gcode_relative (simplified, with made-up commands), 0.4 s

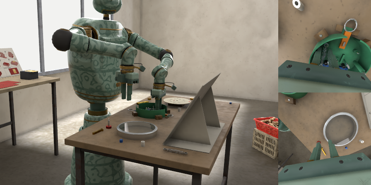R 375 -332 153, -1 0 -100, 95 -32 -1, 25. L 413 -1 22, 0 0 -100, 1 -100 0, 22. Base. Camera 987 -1523 458, -41 89 -21, 91 42 2

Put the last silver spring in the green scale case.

T1 G91 G1 X5.8 Y-3.1 Z-1.0 A0.8 B-0.2 C-1.5 S25.1
T2 G91 G1 X0.4 Y-0.1 Z5.1
